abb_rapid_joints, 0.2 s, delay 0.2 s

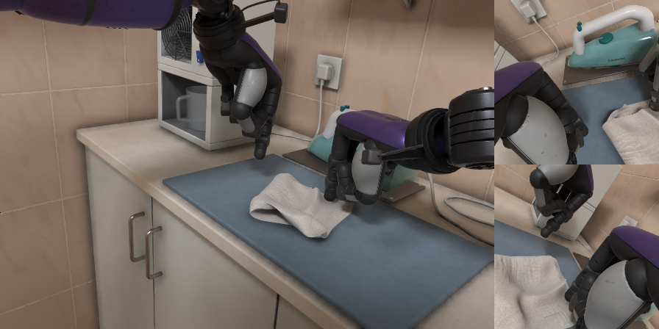R joints -58 121 46 107 21 -18 90, 899 -387 876, 37 22 -90, 87 26 42, 0, tips 37 77 141, 31 81 217, 11 76 130, -17 70 116, -39 68 105. L joints 101 -16 -91 29 -94 61 -151, 968 -233 924, -14 -9 -99, -93 36 10, 0, tips 36 -77 140, 30 -82 218, 11 -76 130, -18 -70 116, -39 -68 105. Torso joints 342. Camera 169 -255 1204, 93 5 -37, 8 -99 7
T_ROB_R: MoveAbsJ [-58.2,121.0,46.0,107.1,20.8,-18.2,90.3], vmax, fine, tool0;
T_ROB_R: g_MoveTo 0.0;
T_ROB_R: Set_thumb [36.6,76.6,140.6];
T_ROB_R: Set_index [30.6,80.8,216.9];
T_ROB_R: Set_middle [10.9,76.3,129.8];
T_ROB_R: Set_ring [-17.5,70.2,115.9];
T_ROB_R: Set_little [-39.0,67.6,104.6];
T_ROB_L: MoveAbsJ [101.2,-16.5,-91.3,29.3,-93.8,61.0,-150.5], vmax, fine, tool0;
T_ROB_L: g_MoveTo 0.0;
T_ROB_L: Set_thumb [36.4,-77.1,140.4];
T_ROB_L: Set_index [30.4,-82.3,217.5];
T_ROB_L: Set_middle [11.0,-75.8,130.0];
T_ROB_L: Set_ring [-17.8,-69.9,115.7];
T_ROB_L: Set_little [-38.6,-68.2,104.7];
Set_torso [341.7];

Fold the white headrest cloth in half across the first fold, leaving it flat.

T_ROB_R: MoveAbsJ [-58.8,121.0,46.4,106.9,20.4,-18.2,90.4], vmax, fine, tool0;
T_ROB_R: Set_thumb [37.2,77.0,140.3];
T_ROB_R: Set_index [30.2,83.9,218.3];
T_ROB_R: Set_ring [-17.4,70.2,116.4];
T_ROB_R: Set_little [-39.3,67.5,104.4];
T_ROB_L: MoveAbsJ [101.2,-16.5,-91.2,29.2,-93.8,61.0,-150.6], vmax, fine, tool0;
T_ROB_L: g_MoveTo 0.3;
T_ROB_L: Set_thumb [36.4,-77.2,140.3];
T_ROB_L: Set_index [30.0,-82.9,217.8];
T_ROB_L: Set_middle [11.0,-75.8,129.9];
T_ROB_L: Set_ring [-17.7,-69.9,116.1];
T_ROB_L: Set_little [-38.5,-68.3,104.6];
